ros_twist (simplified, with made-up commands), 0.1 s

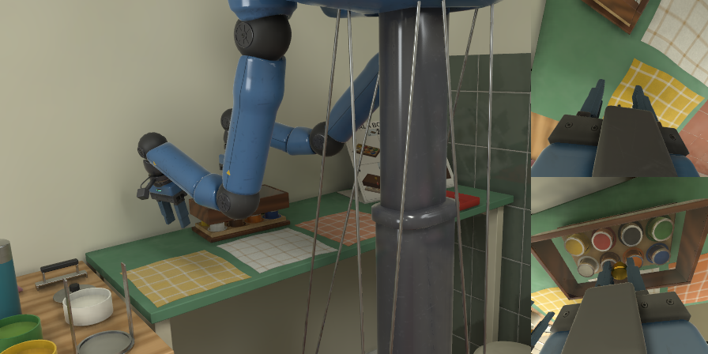R 586 14 120, 0 -1 -100, -6 -100 1, 27. L 493 265 103, 8 -25 -97, -95 -30 0, 52. Base. Camera -848 817 537, 82 -52 -22, -54 -84 -6

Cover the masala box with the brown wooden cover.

right_twist: {linear: {x: 0.001, y: 0.000, z: -0.054}, angular: {x: 0.00, y: 0.00, z: 0.00}}
right_gripper: {position: 0.019}
left_twist: {linear: {x: 0.000, y: 0.000, z: 0.000}, angular: {x: 0.00, y: 0.00, z: 0.00}}
left_gripper: {position: 0.052}
cmd_vel: {linear: {x: 0.000, y: 0.000}, angular: {z: 0.00}}
